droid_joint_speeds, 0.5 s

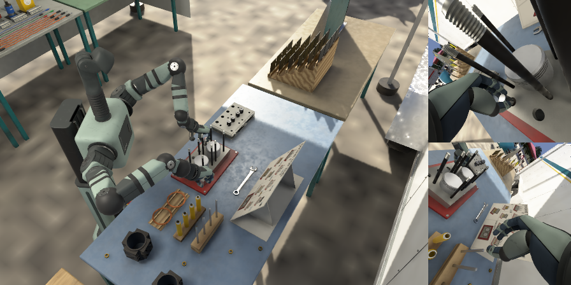R joints 132 55 65 112 54 -11 -77, 503 -200 282, 11 -9 -99, 68 74 1, 22, tips 13 22 104, 20 57 105, 5 57 105, -8 34 55. L joints 120 21 36 126 62 31 39, 457 219 87, 3 -2 -100, -86 -52 -2, 12, tips 12 -27 104, 19 -51 105, 5 -52 106, -8 -37 47. Torso joints 721. Base. Camera 619 -1018 1428, -6 67 -74, 100 8 -1

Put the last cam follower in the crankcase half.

[0.00, 0.00, 0.00, 0.00, 0.00, 0.00, 0.00, 0.73, 0.000, 0.000, 0.000, 0.000, 0.000, 0.000, 0.000, 0.000, 0.000, 0.000, 0.000, 0.000, -0.05, 0.00, -0.02, -0.02, -0.03, 0.07, 0.00, 1.00, 0.000, 0.000, 0.000, 0.000, 0.000, 0.000, 0.000, 0.000, 0.000, 0.000, 0.000, 0.000, 0.000, 0.000, 0.000, 0.000]
